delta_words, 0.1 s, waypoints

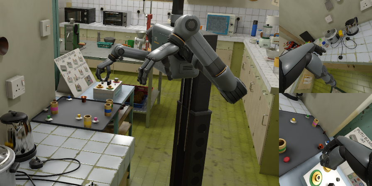R -209 629 2043, -1 100 -1, -96 -1 -27, 20, tips 16 26 124, 25 63 125, 6 64 125, -14 43 56. L 76 333 1119, 0 100 0, 92 0 38, 96, tips 17 13 122, 29 -106 123, 6 -107 125, -18 -107 121. Base. Camera 791, 2 33 94, 100 -5 0

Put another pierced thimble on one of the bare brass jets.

R right 18 down 11 away 40 cw 10 close 14t502518495i499490497m500491497r500499500 L right 0
